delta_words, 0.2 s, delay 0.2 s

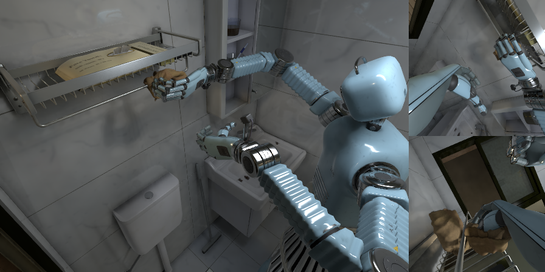R -160 312 718, -92 -34 21, -30 22 -93, 40, tips 16 61 127, 25 117 128, 7 117 127, -11 118 123, -28 121 106. L 37 430 607, 35 8 93, 87 -40 -29, 70, tips 16 -45 128, 25 -132 127, 6 -132 127, -11 -133 122, -28 -136 106. Camera 1933, -2 60 80, 100 3 0

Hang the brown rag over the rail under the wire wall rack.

R right 0 close 1i500500500m500500500r500500500l500500500 L left 16 down 50 away 1 tipaway 15 ccw 2 tipright 7 open 1t500501500i500500500m500500500r500500500l500500500
